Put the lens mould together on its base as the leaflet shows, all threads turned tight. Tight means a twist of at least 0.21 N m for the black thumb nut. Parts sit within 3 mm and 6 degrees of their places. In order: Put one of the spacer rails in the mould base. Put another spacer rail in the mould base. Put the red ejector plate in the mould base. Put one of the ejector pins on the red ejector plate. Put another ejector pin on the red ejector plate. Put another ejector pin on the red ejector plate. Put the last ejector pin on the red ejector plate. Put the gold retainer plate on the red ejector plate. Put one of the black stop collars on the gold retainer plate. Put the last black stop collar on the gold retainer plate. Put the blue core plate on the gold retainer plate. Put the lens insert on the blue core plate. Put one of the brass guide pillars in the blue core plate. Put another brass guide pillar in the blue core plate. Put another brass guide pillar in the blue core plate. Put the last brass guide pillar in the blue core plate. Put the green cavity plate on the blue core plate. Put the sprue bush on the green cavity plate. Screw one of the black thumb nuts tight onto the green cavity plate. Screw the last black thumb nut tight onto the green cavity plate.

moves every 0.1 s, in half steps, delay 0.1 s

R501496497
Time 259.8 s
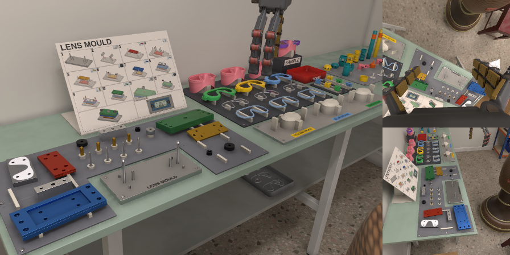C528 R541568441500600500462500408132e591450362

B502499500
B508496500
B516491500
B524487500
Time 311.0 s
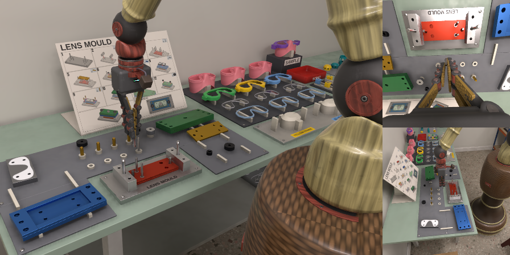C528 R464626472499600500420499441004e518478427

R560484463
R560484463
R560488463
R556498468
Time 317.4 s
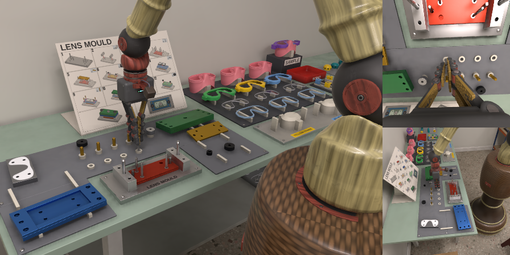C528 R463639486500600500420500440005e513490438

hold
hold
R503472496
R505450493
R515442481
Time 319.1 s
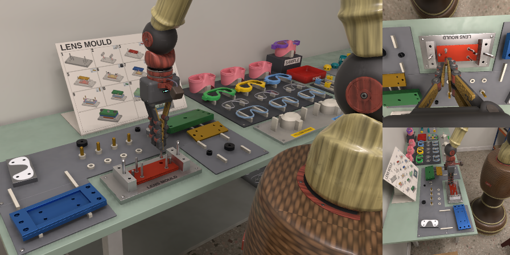C528 R481631464500600500420500441004e524475425

hold
hold
hold
R501498497
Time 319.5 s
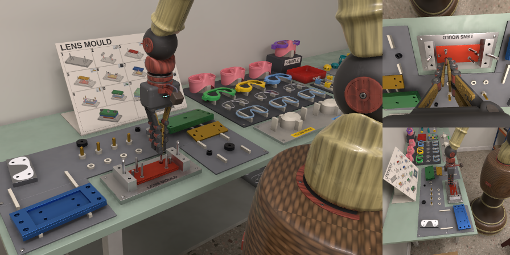C528 R482633464500600500420500441004e524476426

R503500496
R503502496
R503504496
R502506499
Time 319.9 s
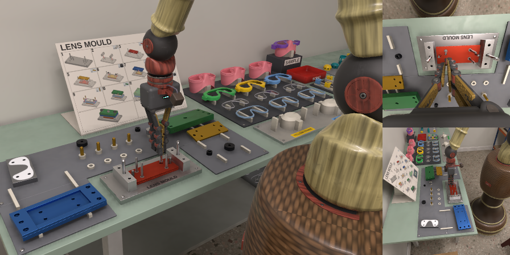C528 R482634464500600500420500441004e523476426

R502508499
R502510499
hold
hold
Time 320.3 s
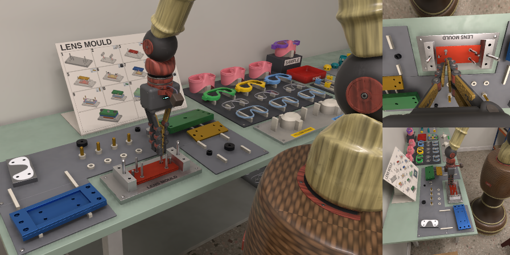C528 R482634464500600500420500441004e523477427

hold
R503500496
R503494496
R503492496
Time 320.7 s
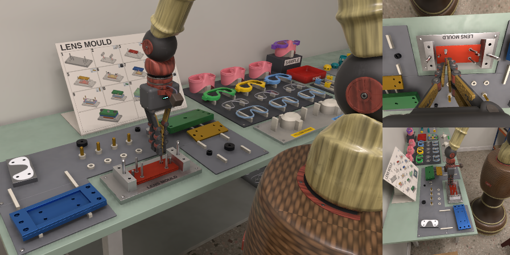C528 R481634465500600500420500441004e523477427

hold
hold
R504498498
R502502499
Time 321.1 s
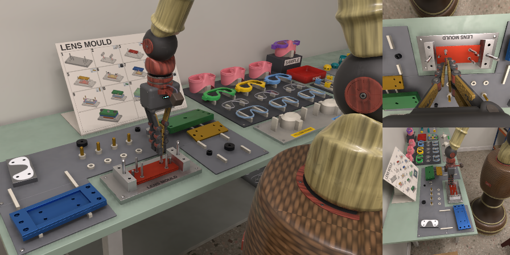C528 R482633464500600500420500441004e523476426

R502504499
R501504497
R501504497
R501506497
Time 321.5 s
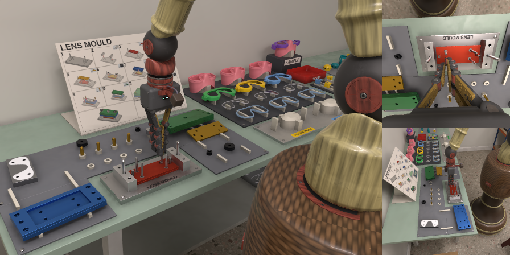C528 R482634464500600500420500441004e523476426

hold
hold
R501498497
R503494496
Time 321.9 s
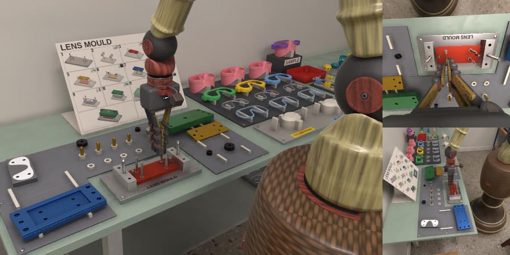C528 R482634464500600500420500440004e523477427

R503492496
R502492499
hold
R502498499
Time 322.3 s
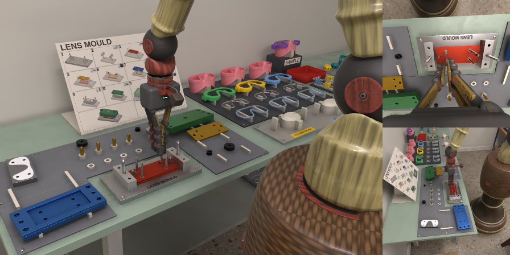C528 R482633464500600500420500441004e523476426

R502502499
R502504499
R502504499
R501504497
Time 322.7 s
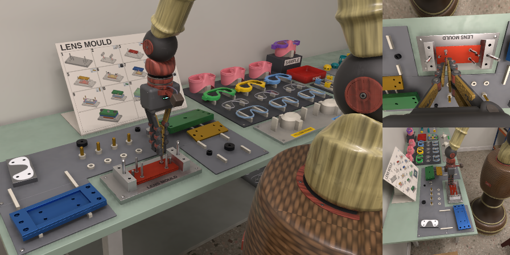C528 R482634464500600500420500440004e523476426

R501506497
hold
hold
R501498497
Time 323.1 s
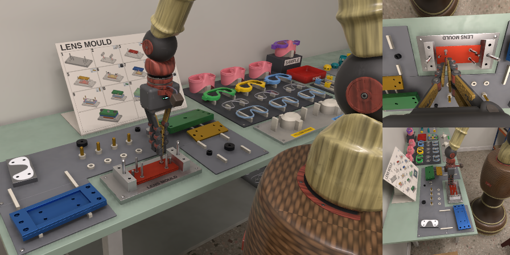C528 R482634464500600500420500440004e523477427

R501494497
R500492500
R501492502
R501496502
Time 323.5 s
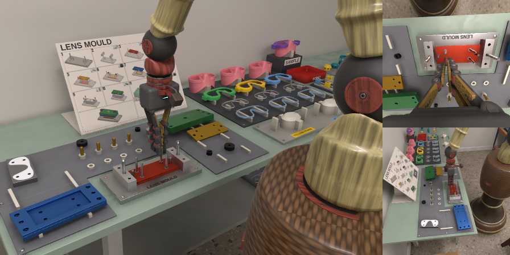C528 R481634464500600500420500440004e523476426

hold
R502502499
R502504499
R502504499
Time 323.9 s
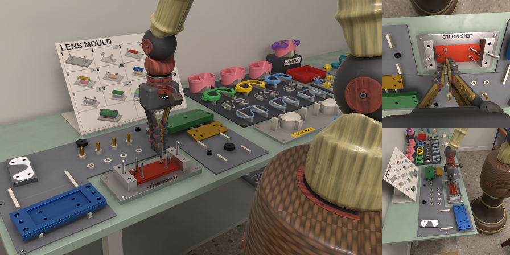C528 R481634465500600500420500441004e523477427

R501504497
R501502497
hold
hold
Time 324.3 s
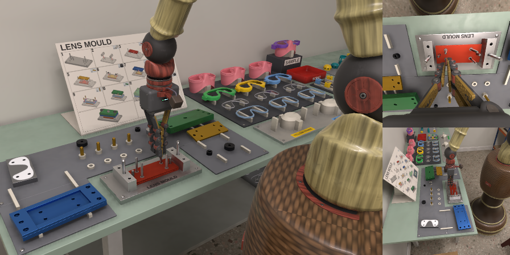C528 R481635465500600500420500441004e522477427

R504498498
R504498496
hold
hold
R503498496500500500512
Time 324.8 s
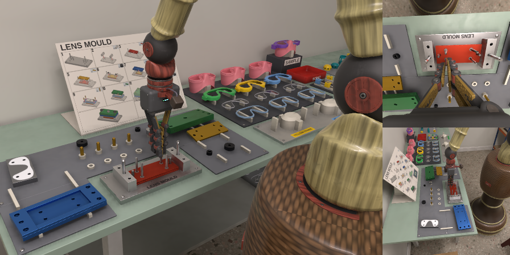C528 R481635465499600500420500441004e523477427

hold
hold
hold
hold
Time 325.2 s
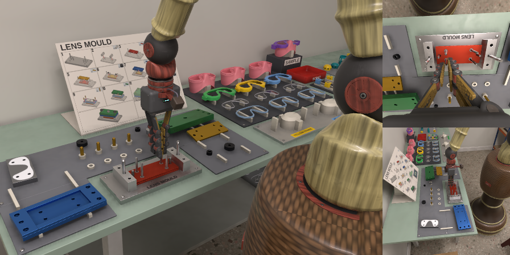C528 R482636464499600501420500441012e523477427

hold
hold
hold
hold
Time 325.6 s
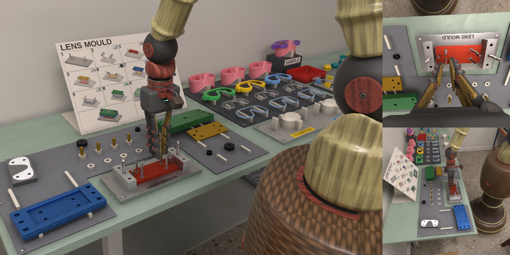C528 R481636464499600500420500441018e523477427

hold
hold
hold
hold
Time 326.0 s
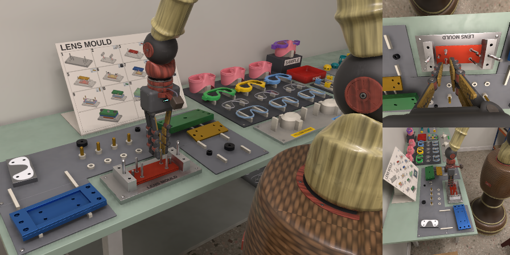C528 R481636464499600500420500441018e523477427

R502466499500500500540
R505440506500504500540
R527454536504528503540
R551488566505556506540
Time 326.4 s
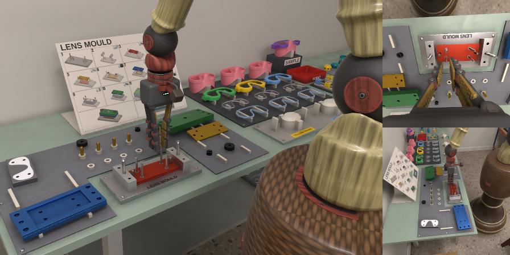C528 R482629465499600501419500441018e526473425

R562508585504572509540
R562514590505574511540
R563516587505574511536
R562516585505576511500
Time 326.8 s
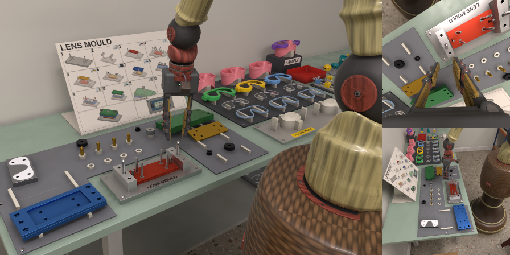C528 R494630482494600505401495486041e533474432

R562516585504576512500
R562516585504574513500
R563516587503574514500
R561516582501572515500
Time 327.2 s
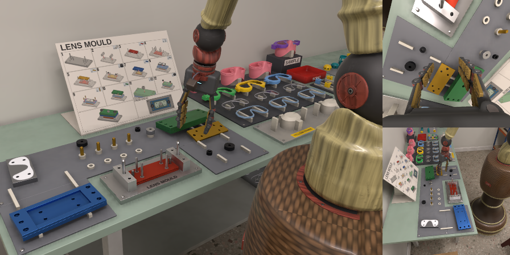C528 R507634501489599511410486541068e541478442

R552516568502558513500
R537516548501542511500
R521510523501522506500
R507500505503508501500
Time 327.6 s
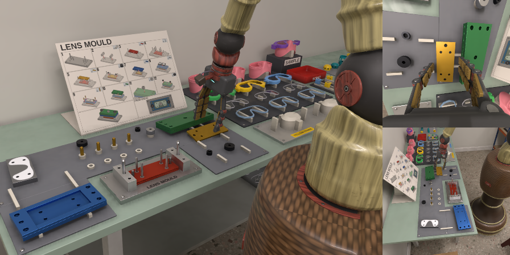C528 R518638516485598516438478575068e548483450

hold
hold
R501512497
R503526496501500497500
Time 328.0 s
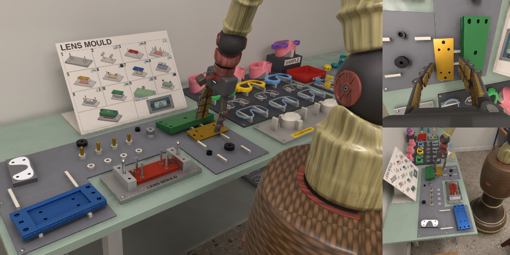C528 R519638517485597518441477577068e548484451

R501528497
R497520499
hold
R503500496
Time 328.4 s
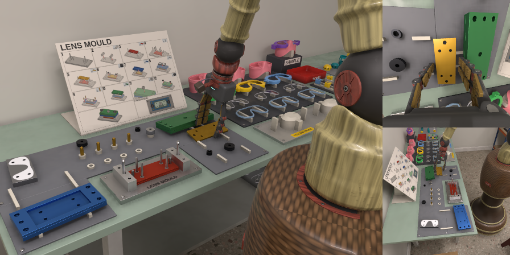C528 R519645517487598517440478577069e546487454

R502500499500500500473
hold
R500498500
hold
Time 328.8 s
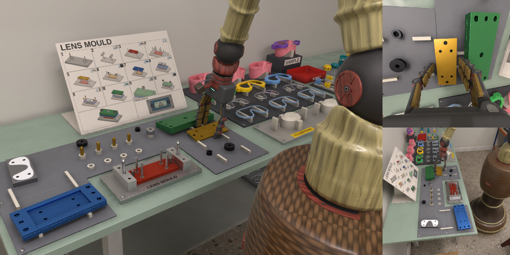C528 R519645517487598517440479577068e546488454

hold
hold
hold
hold
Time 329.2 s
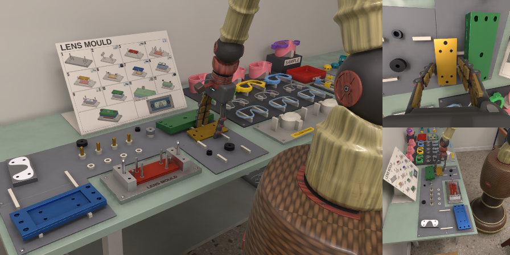C528 R519645517487598517440479577057e546488454

hold
hold
hold
hold
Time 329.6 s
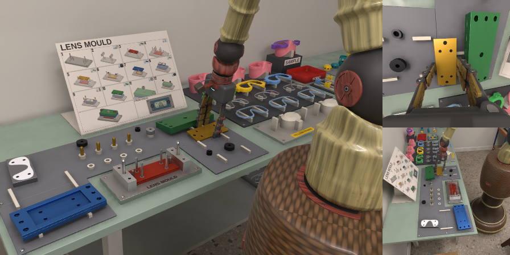C528 R519645517487598517440479577055e546488454

hold
hold
R496474493
R491450482500500500500
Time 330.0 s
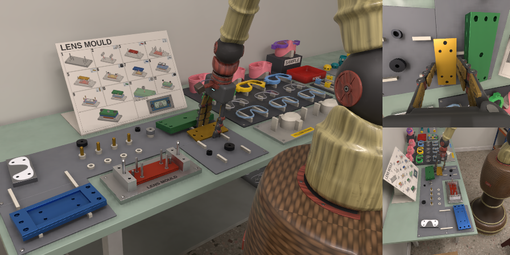C528 R519644517487598517440479577055e546488454

R474438457496500497500
R456446430494500496500
R449452420493502495500
R448456418493502495500
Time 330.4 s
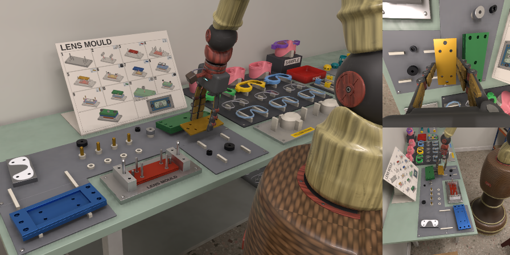C528 R512633506489598515440482578055e544479445

R447458421493500495500
R448460418491500496500
R447464417491500496500
R445470416491500496500
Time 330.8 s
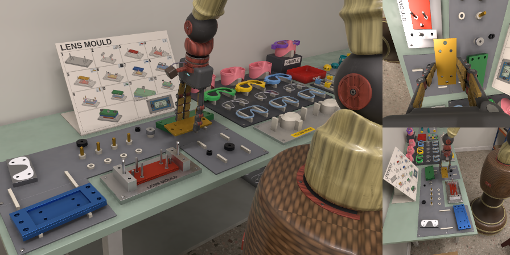C528 R500625489494599510440488579055e539471433

R446480413491500496500
R443490412491502496500
R443496412492502497500
R444500414492500497500
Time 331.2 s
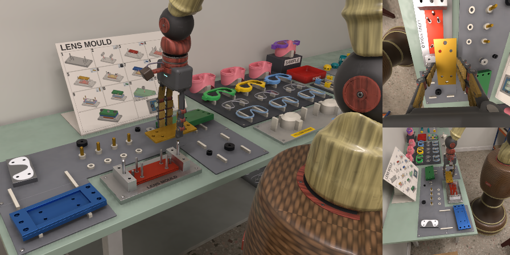C528 R488622470498600505440495580055e533468424

R452510421492500497500
R461520435494500496500
R477528462
R492530488
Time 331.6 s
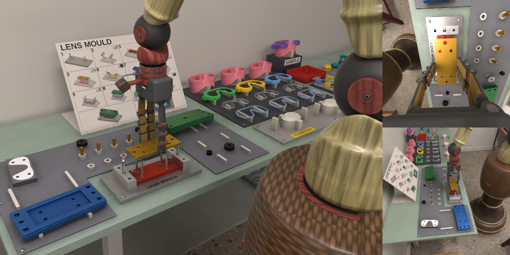C528 R477627455501600501440500580055e523471419

R502518499
hold
hold
hold
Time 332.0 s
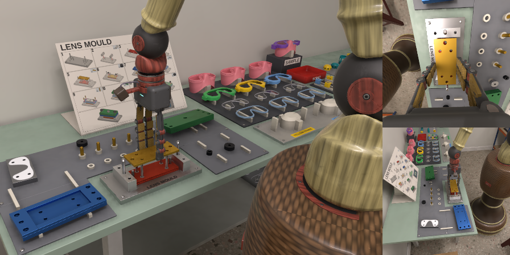C528 R477629455500600500440500580055e522472420

R500502500
R500506500498502501500
R502506499
R502504499
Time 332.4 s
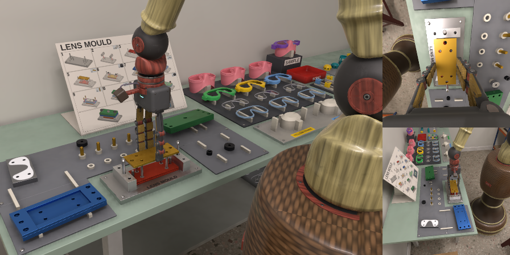C528 R477631455500600499441501581055e522473420

hold
R502498499
hold
hold
R502512499
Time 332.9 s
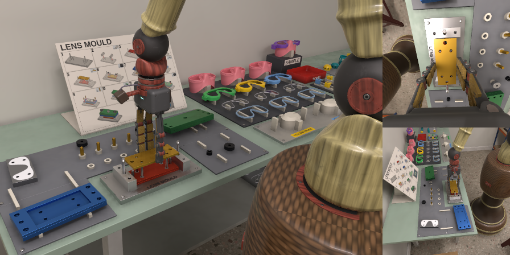C528 R477631455500600499441501581055e521474421

R504528498
R502532499
R500522500
R502520499
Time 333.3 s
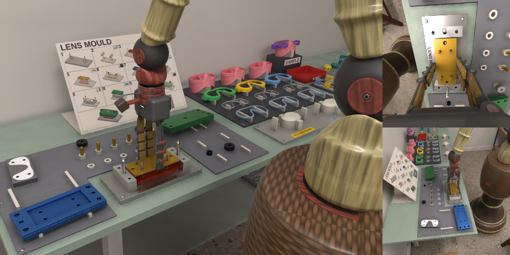C528 R477638455500600499441501581055e518478423

R504522498
R502514499
hold
hold
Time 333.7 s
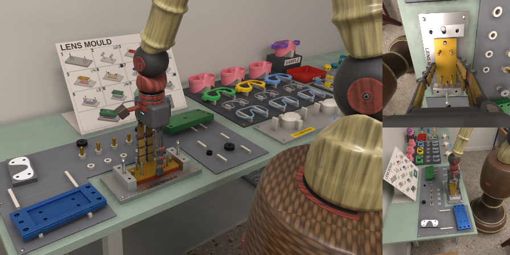C528 R477641455500600499441501581055e516480425

hold
R501498497500500500513
hold
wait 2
R502498499
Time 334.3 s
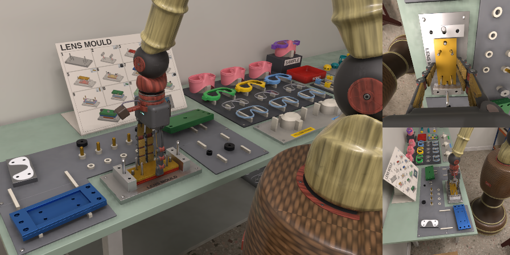C528 R477641455500600500441500581057e516480425

hold
hold
hold
R502468499
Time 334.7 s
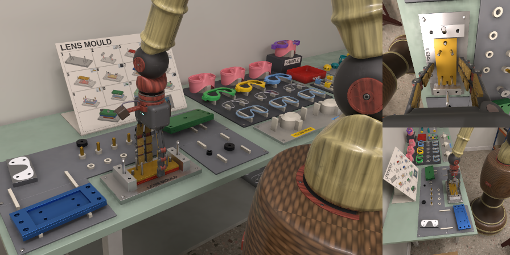C528 R477642455500600499441501581068e516480425

R503438501500496500462
R517418512500486500500
R534420523500472500500
R554442542500452500500
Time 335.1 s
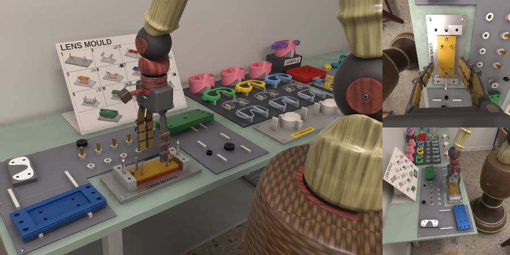C528 R480629457500600500435500576068e522473421

R574470559500438500500
R582488566499432498500
R582498566499430498500
R580518563502430499500
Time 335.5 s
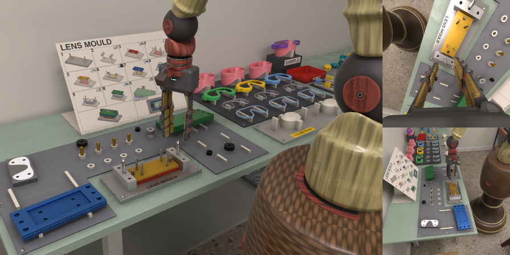C528 R497623471499600499405500532035e536468425

R576536558502430499500
R568554551502430499500
R561564546502432499500
R548560534502446499500
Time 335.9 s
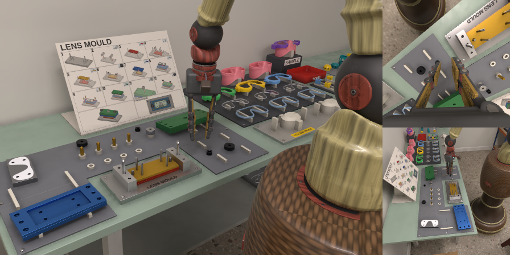C528 R511632482499600499401499487030e539472434

R531546522503462501500
R515524508503478501500
R504506500
hold
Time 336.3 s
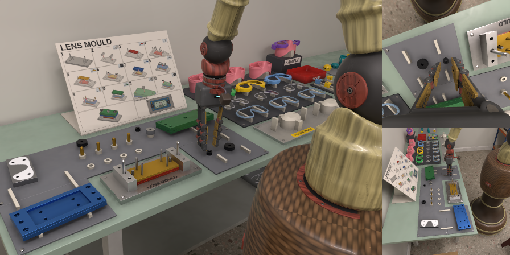C528 R517641486499600500407499463030e540479443

R501498497
R502500499
R502514499
R503526496
